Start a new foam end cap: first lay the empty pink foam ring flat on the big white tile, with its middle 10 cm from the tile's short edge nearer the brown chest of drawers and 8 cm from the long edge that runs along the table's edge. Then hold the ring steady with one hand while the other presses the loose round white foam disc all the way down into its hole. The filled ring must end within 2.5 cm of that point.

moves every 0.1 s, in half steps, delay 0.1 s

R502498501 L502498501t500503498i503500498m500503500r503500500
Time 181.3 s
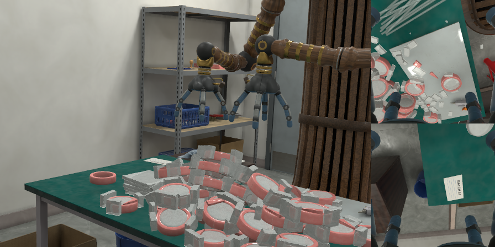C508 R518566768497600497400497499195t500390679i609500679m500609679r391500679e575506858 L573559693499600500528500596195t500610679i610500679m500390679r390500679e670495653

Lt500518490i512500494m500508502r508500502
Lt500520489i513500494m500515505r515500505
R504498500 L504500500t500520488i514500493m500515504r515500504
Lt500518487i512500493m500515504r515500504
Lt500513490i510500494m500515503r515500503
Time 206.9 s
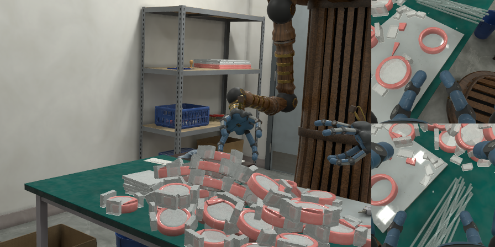C508 R552583694499558418430558542160t500411679i590500679m500590679r410500679e622554828 L637584675416553509470440574152t500642658i640500660m500470679r470500679e726545768

R407510548499526502500
R411514548499524502500
R415516549502522501500
R420520547502520501500
R429520541502518501500
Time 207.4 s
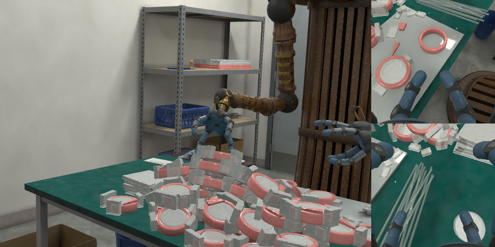C508 R527587707481558421441558557160t500411679i590500679m500590679r410500679e623554825 L637584675416553509470440574152t500642658i640500660m500470679r470500679e726545768

R438522539502516501500
R449520534500512500500
R456520531499508502500
R465516525
R476512519
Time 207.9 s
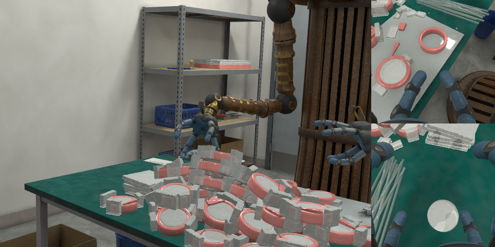C508 R510594717473558423447557562160t500411679i590500679m500590679r410500679e620555821 L637584675416553509470440574152t500642658i640500660m500470679r470500679e726545768

R490506509
R499500504
hold
hold
R494510500t500504500i496500500m500495500r506500501
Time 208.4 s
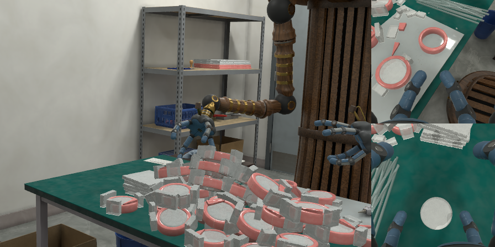C508 R509594718473558424447557563160t500411679i590500679m500590679r410500679e620555821 L637584675416553509470440574152t500642658i640500660m500470679r470500679e726545768

R487524499t500510500i490500500m500490500r512500501
R489534500t500511500i489500500m500488500r511500500
R495538502t500499500i499500500m500498500r502500500
R500538504t500501500i495500500m500494500r505500500
R500532504t500497500i497500500m500498500r502500500
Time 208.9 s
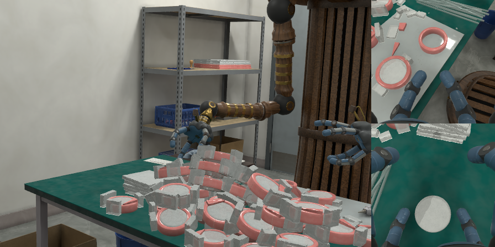C508 R506603718473558424447557563145t500417679i582500679m500581679r420500679e618556819 L637584675416553509470440574152t500642658i640500660m500470679r470500679e726545768

R503526503t500502500
R501522503t500504500m500499500
R501512503i495500500m500494500r505500500
R502502501501500498500t500502500i499500500m500499500r499500500
R502498501t500501500i497500500m500497500r503500500
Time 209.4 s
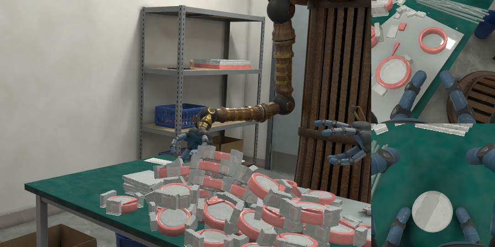C508 R507608719473558424447557563135t500422679i576500679m500576679r424500679e618556819 L637584675416553509470440574152t500642658i640500660m500470679r470500679e726545768

Ri502500500m500502500r498500500
Rt500502500i498500500m500497500r503500500
Rt500507500i492500500m500492500r508500500
R502500501t500511500i488500500m500488500r512500500
Rt500511500i488500500m500488500r512500500
Rt500511500i495500500m500495500r505500500
Rt500505500i495500500m500501500r500500499
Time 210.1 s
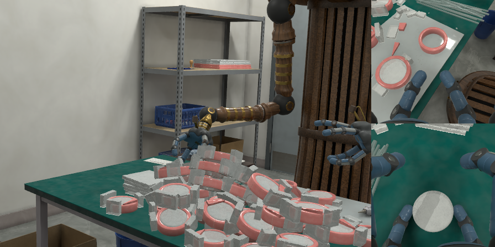C508 R507608719473559424448557563115t500432679i566500679m500566679r434500679e618556819 L637584675416553509470440574152t500642658i640500660m500470679r470500679e726545768

Rt500501500i498500500m499498500r502501500
Rt500502499i494500499m499493499r507501499
Rt500506498i489500498m499487498r513501498
Rt500510498i485500497m499483497r517501497
Rt500507498
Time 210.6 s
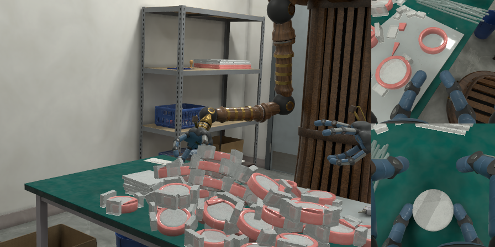C508 R507608719473559424448557563105t500439678i559500678m502563679r437498679e618556819 L637584675416553509470440574152t500642658i640500660m500470679r470500679e726545768

R501500503t500497501i507500501m496501501r499504501
hold
Rm494504501r496506501
R500500500i505500501m495501500r498505500
hold
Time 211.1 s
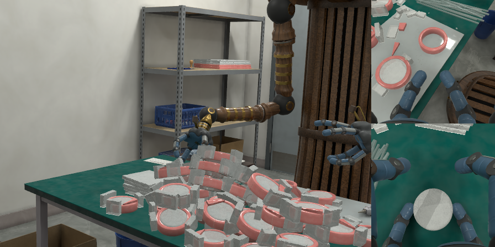C508 R507609719473559424448557563104t500439679i560500678m500563679r437499679e618556819 L637584675416553509470440574152t500642658i640500660m500470679r470500679e726545768

R502498501r501503500
R503488503
R502478505m499497499r503502500
R503468508r504501500e502498511
R503462508m499496499r504501500
